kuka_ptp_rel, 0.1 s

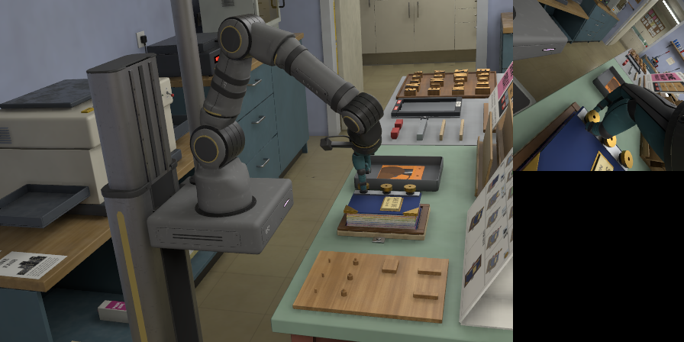R joints 8 15 -9 109 37 76 -130, 397 -5 73, 0 -1 -100, -11 99 -1, 10, tips 11 23 104, 13 54 105, 6 37 56. Torso joints 504. Base. Camera 635 -1274 588, -34 88 -34, 94 32 -10

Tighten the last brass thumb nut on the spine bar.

PTP_REL {A1 -0.36, A2 -4.30, A3 -0.09, A4 5.19, A5 2.74, A6 -7.87, A7 7.67}
GRIP(0.0)
SET_thumb({thumb_x 1.1, thumb_y 1.1, thumb_z 0.0})
SET_middle({middle_x 0.0, middle_y 0.1, middle_z -1.6})
